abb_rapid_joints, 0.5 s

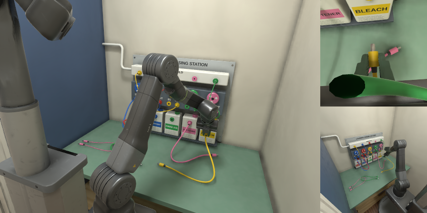R joints 23 37 78 19 37 -34, 626 -255 162, 51 0 -86, -1 -100 0, 16. Torso joints 416. Base. Camera -345 -300 663, 89 31 -35, 34 -94 4
MoveAbsJ [22.5,36.7,78.4,18.6,37.2,-34.1], vmax, fine, tool0;
g_MoveTo 16.4;
Set_torso [416.2];
Set_base [0.0,0.0,0.0];

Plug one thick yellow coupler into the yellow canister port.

MoveAbsJ [19.8,44.1,67.3,15.6,39.7,-28.8], vmax, fine, tool0;
g_MoveTo 0.0;
Set_base [-0.1,0.0,0.0];
